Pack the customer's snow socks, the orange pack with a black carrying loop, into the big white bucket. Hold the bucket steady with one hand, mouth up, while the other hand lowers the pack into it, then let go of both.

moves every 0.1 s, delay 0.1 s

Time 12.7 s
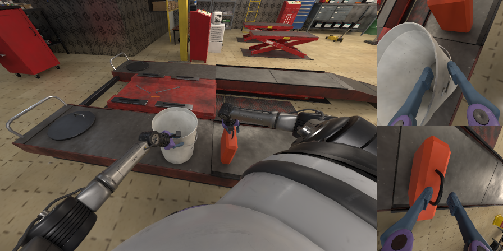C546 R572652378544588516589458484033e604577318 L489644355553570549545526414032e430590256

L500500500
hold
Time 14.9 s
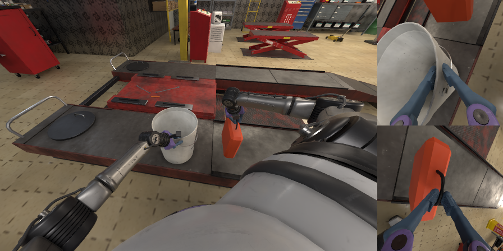C546 R571627379542588521591458494007e610564320 L489644355553570548545525414004e430590256

R486450506501482500500e505473503
R483451508501482500500e502481503
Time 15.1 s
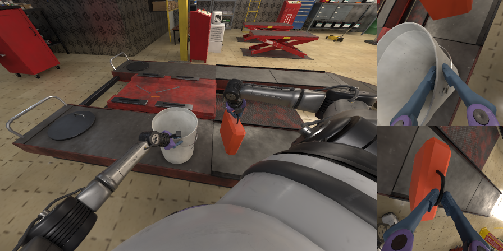C546 R569617380539588526591458507007e612557320 L489644355553570548545526414004e430590256

R481453508500481500500e500488503
R480453508500481500500e499493503
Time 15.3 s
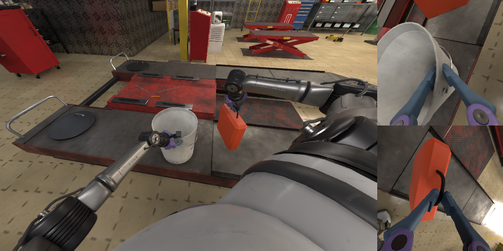C546 R565607382535588531589458519007e613553320 L489644355553570548545525414004e430590256

R479453508501481500500e496496505
R479453508501482500500
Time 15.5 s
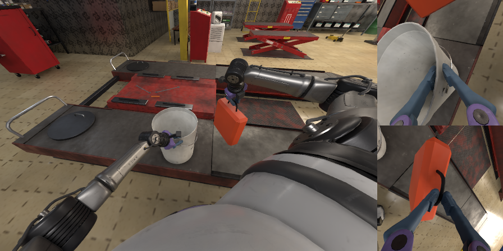C546 R560597384530589536585458533007e612551321 L489644355553570548545525414004e430590256

R478454507501482500500
R477454506501481500500
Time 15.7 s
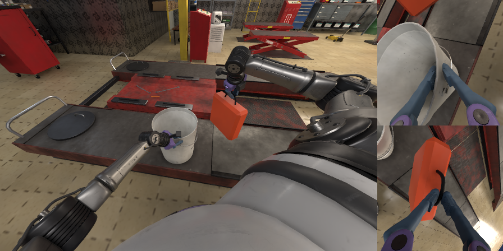C546 R556587385524588540579458544007e611551323 L489644355553570548545525414004e430590256

R475455505501481500500
R469461504500482500500e478507518
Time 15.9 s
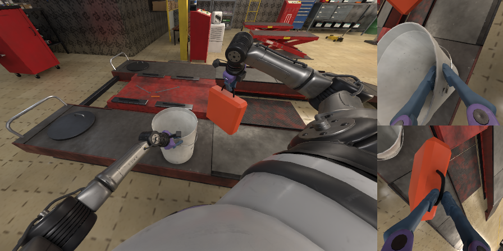C546 R551578387518588543572458555007e608553325 L489644355553570548545526414004e430590256

R462468503500482500500e476500520
R456476502501481501500e476498519
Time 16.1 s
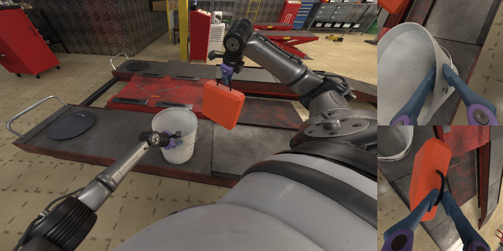C546 R543571388512589545563458565007e603555329 L489644355553570548545525414004e430590256

R453482500501481501500e476495518
R451489499501481501500e473500517
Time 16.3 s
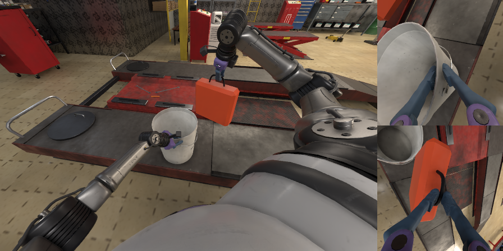C546 R534567388505589546553458574007e597554334 L489644355553570548545526414004e430590256

R450493498501481501500e471506515
R450497497501482501500e468507514
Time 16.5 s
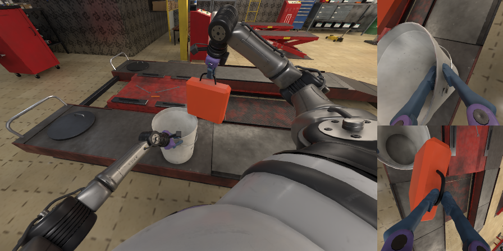C546 R523565388499589546542458581007e591554338 L489644355553570548545526414004e430590256

R450497498501482501500e469506512
R450498497501481501500e468504511
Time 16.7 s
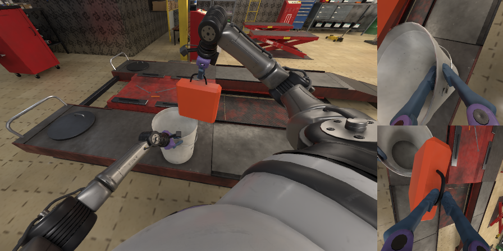C546 R512566388492588546530458586007e584556341 L489644355553570548545526414004e430590256

R451498497500481501500e470504509
R456497497500484501500e471502508
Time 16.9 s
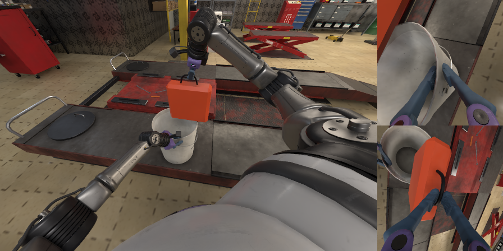C546 R500566388485589544517458589007e577557343 L489644355553570548545526414004e430590256

R461497497501487501500e474501506
R468497497501492501500e478501504
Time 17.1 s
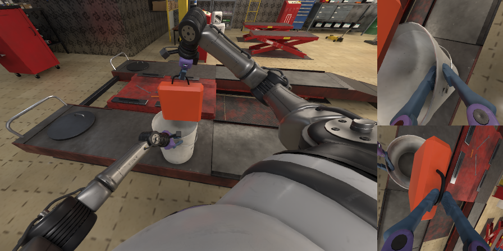C546 R491566387480589542507459591007e570557345 L489644355553570548545525414004e430590256

R477496498e481500503
R488496499e490499502
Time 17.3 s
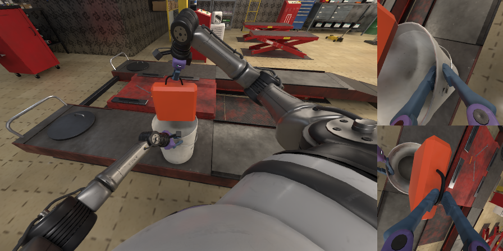C546 R484567387478588541502458591007e565558346 L489644355553570548545525414004e430590256

hold
hold
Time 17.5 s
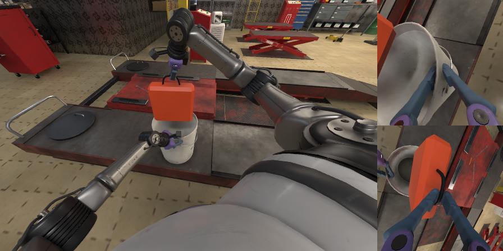C546 R482566387478588541503458591007e562557347 L489643355553570548545525414004e430590256

hold
hold
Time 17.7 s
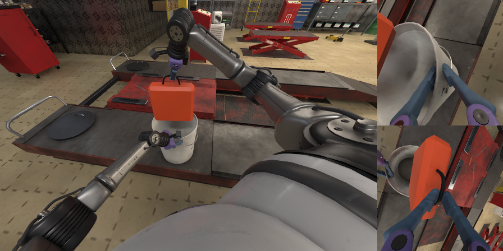C546 R482566387478588541503458591007e562557347 L489643355553570548545525414004e430590256

hold
hold
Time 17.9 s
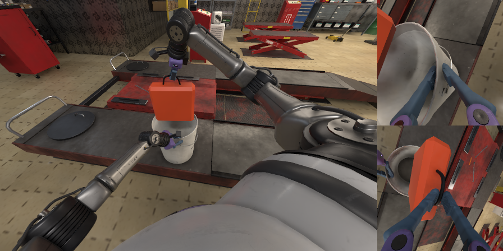C546 R483566387478588541503458591007e562557347 L489643355553570548545525414004e430590256

R500495498
hold
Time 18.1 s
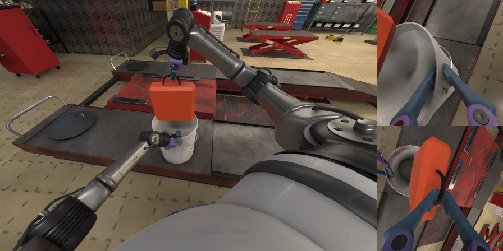C546 R483566387478588541503458591007e562557347 L489643355553570548545525414004e430590256

R500496499
hold
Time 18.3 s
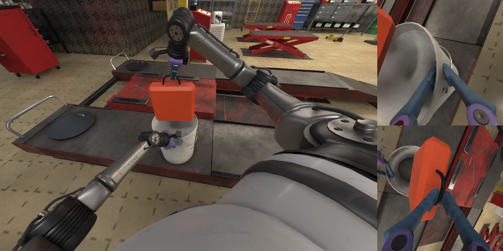C546 R482566387478588541503458591007e562557347 L489643355553570548545525414004e430590256

hold
R499508499
R498522499
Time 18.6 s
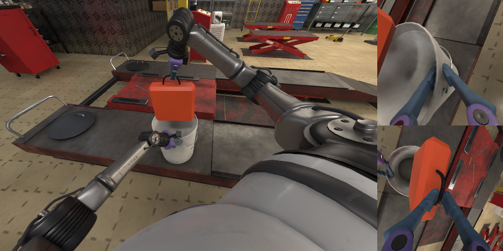C546 R482566387478588541503458591007e562557347 L489643355553570548545525414004e430590256

R498535499500499501500
R499542499
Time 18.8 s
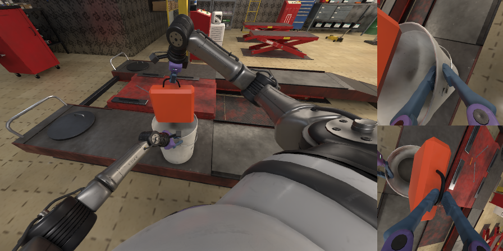C546 R482572387478588541503458591007e563560346 L489643355553570548545525414004e430590256

R500546499
R500546498500499500500
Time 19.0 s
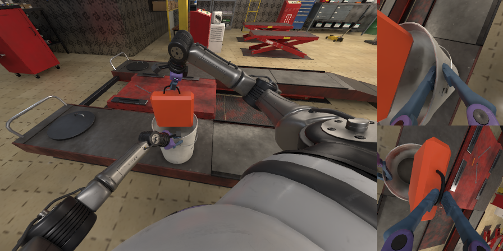C546 R482582387477588541502458591007e565564344 L489643355553570548545525414004e430590256

R500546498
R500546499
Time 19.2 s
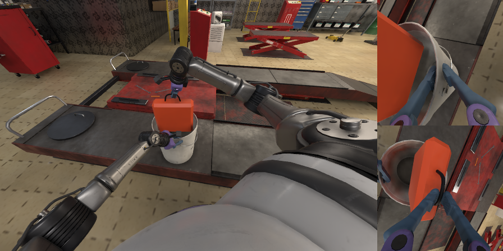C546 R482593387477589541501459591007e567569342 L489643355553570548545525414004e430590256

R501546499
R501546499
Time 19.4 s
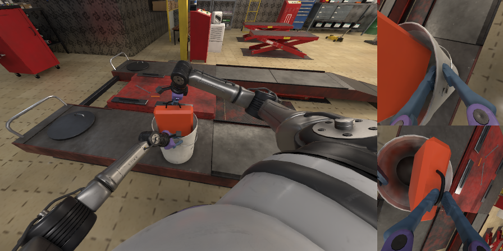C546 R481604387477589541501459591007e568573340 L489643355553570548545525414004e430590256

R500546499
R500545499
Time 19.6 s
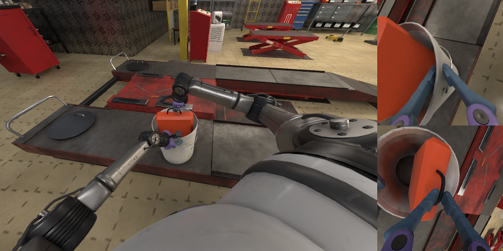C546 R482615387477589541501459591007e569577338 L489643355553570548545525414004e430590255

R501540499
R501535499e499510494
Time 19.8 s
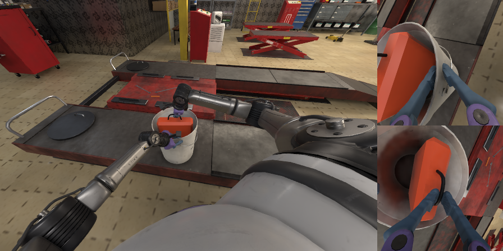C546 R482626387477589540501459591007e569580336 L489643355553570548545525414004e430590255

R500529499e498507495
R500523499e497507495
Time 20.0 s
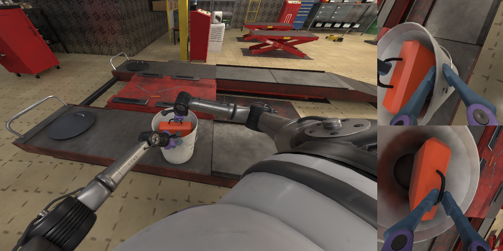C546 R482635387477589541501459591007e569583334 L489643355553570548545525414004e430590255

R501520499e498507496
R501519499e498507496
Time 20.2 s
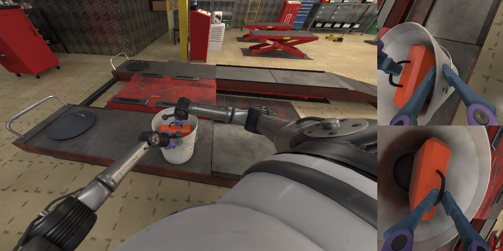C546 R482642387477589541501459591007e568585333 L489644355553570548545526414004e430590256

R501515500e498505497
R501509500e498503498
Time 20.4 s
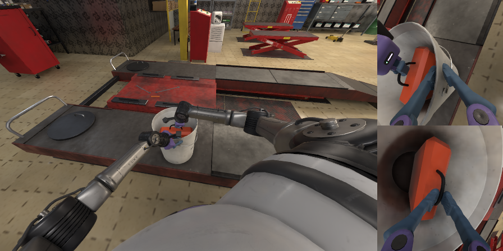C546 R482647387477589541501459591007e567587332 L489644355553570548545525414004e430590255

R501503499e500502499
hold
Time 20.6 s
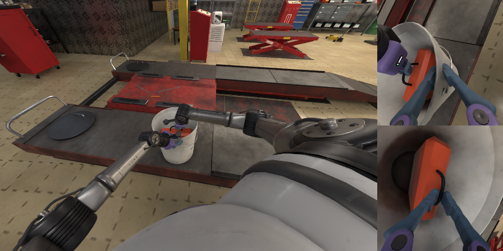C546 R482650387477588541501459591007e566588332 L489644355553570548545526414004e430590256

hold
hold
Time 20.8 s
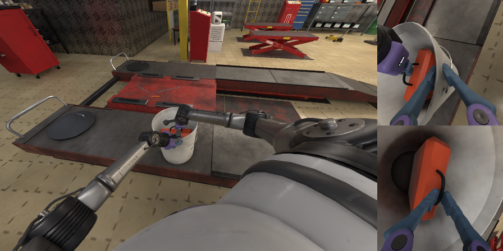C546 R482650387477588541501458591007e567588332 L489644355553570548545526414004e430590256

R500502500500500500535
hold
hold
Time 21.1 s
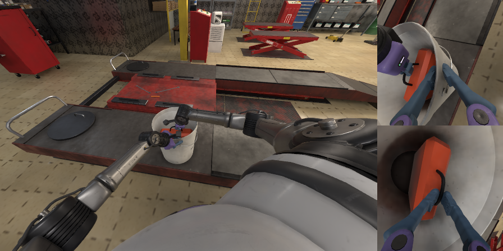C546 R482650387477588541501458591007e566588332 L489644355553570548545526414004e430590256

hold
R501501499
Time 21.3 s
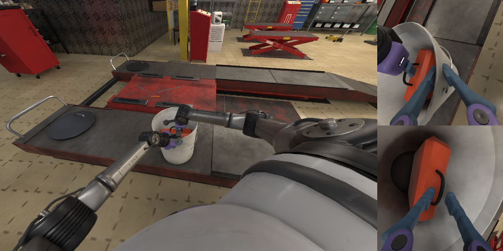C546 R482650387477588541501458591037e566588332 L489644355553570548545526414004e430590256

hold
R502493497 L500500500501500500540
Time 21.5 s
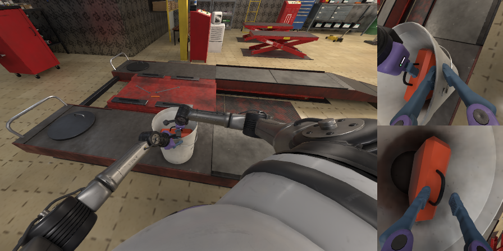C546 R482650387477588541501458591042e566588332 L489644355553570548545526414004e430590256

R504481492 L500500500501500500540
R506468489 L500500500500500500540
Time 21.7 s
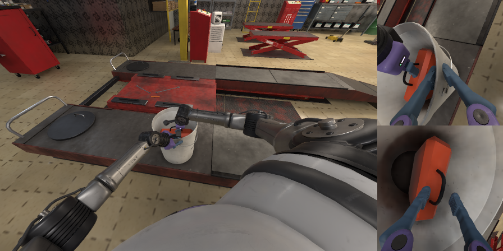C546 R482649387477588541501458591042e567588332 L489644355553570549545526414005e430590256

R507458488 L500499500500500500527
R507452489500500500506 L497494497
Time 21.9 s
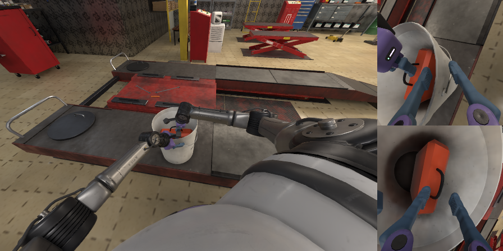C546 R483643384477588541501458591042e571586332 L489644355553570549545526414045e430590256

R507450490 L490486491
R508451488500500499529 L483478484
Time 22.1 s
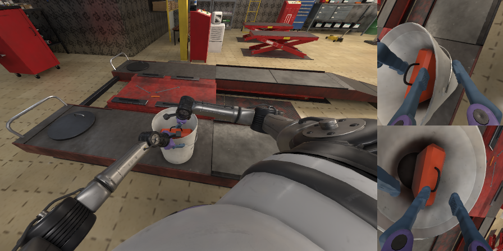C546 R485632382477588541502458591042e574582333 L488643355553570549545526414051e429590255

R510454483 L479472478
R511460479499500500530e514483504 L478469475500500500521
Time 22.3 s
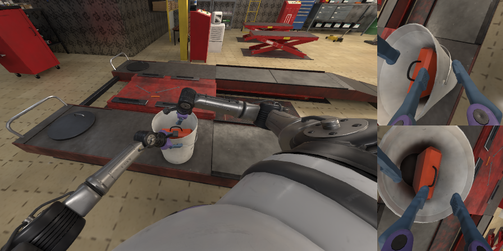C546 R487621379477588542501458591059e577579335 L485638352552570549545526415051e422591252

R512467478e514484503 L479468473
R512474480499500500515 L482470474499500500524
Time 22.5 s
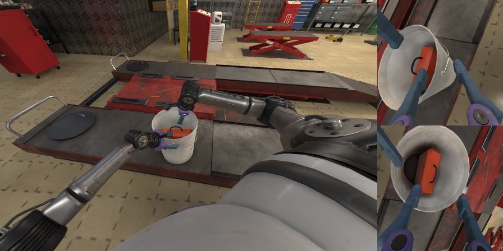C546 R489612374477588541501458591086e580575336 L480631346552570549545527415066e413591248

R511480483 L485474476
R507487488500500499500 L488479479500501500514
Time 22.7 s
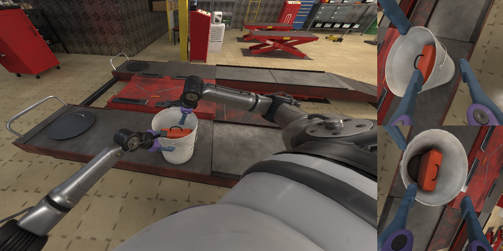C546 R492606370476588541501458591099e583572336 L476624340552570549545527415086e406590244

R503495495 L490483482
R501499499 L493489489
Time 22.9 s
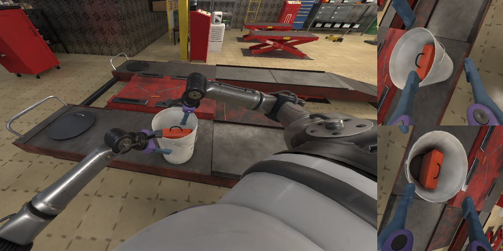C546 R494603367477588541501458591100e584571336 L473619335552570549545527415099e401589241

L498495496
L500499499
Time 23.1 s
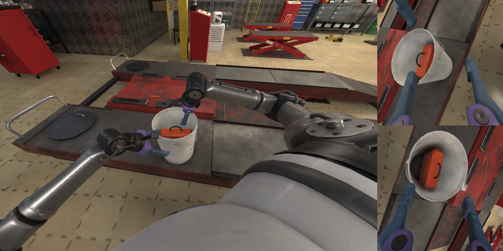C546 R494602367477588541501458591100e584571336 L471617333552570549545527415100e398589239

L500500500
hold
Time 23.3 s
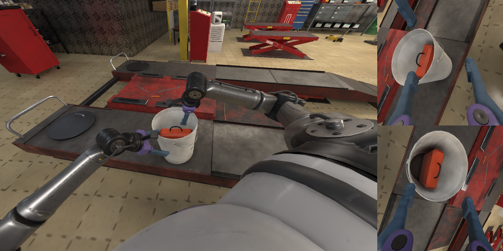C546 R494602367477588541501458591100e584571336 L471616332552570549545527415100e398589239

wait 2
R499501501
hold
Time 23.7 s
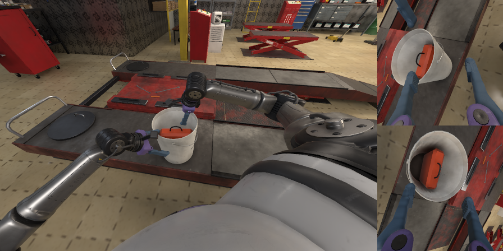C546 R494602367477588541501458591100e584571336 L471616332552570549545527415100e398589239

hold
hold
